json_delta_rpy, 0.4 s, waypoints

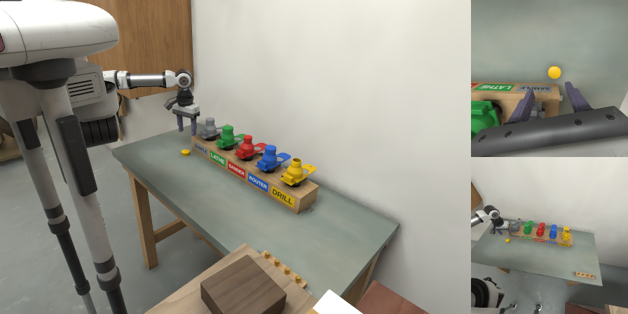R 673 131 121, 2 -1 -100, -14 99 -1, 60. Base. Camera -78 -742 640, 68 54 -49, 64 -77 3

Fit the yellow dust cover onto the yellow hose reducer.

{"arm": {"position": {"x": -3.3, "y": 15.3, "z": -51.5}, "rotation": {"roll": 0.1, "pitch": 0.5, "yaw": -1.1}}, "base": {"forward": 0.0, "left": 0.1, "turn_left": 0.0}}
